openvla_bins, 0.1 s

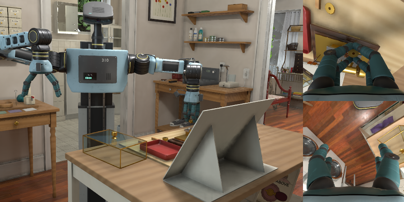R -441 -32 1204, -3 98 18, 99 1 15, 112, tips 19 -66 131, 19 66 131, -19 66 131, -19 -66 131. L 186 86 1396, -2 98 17, 46 -14 88, 0, tips 19 4 131, 19 -7 131, -19 -7 131, -19 4 131. Base. Camera 435, 3 -98 -18

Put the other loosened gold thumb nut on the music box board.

128 128 128 128 128 128 255 128 128 128 128 128 128 128 128 128 128 128 128 117 139 134 127 142 131 0 128 128 128 128 128 128 128 128 128 128 128 128 128 128 128
